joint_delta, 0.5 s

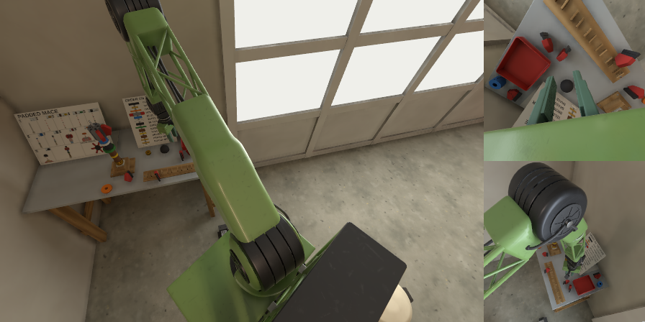R joints 12 61 101 -5 20 -35, 843 -173 163, -4 -2 -100, -47 88 0, 31. Torso joints 873. Base. Camera -8 142 1066, 43 -42 -80, -70 -71 0

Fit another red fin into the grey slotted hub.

R548542514546424376500 B500500500
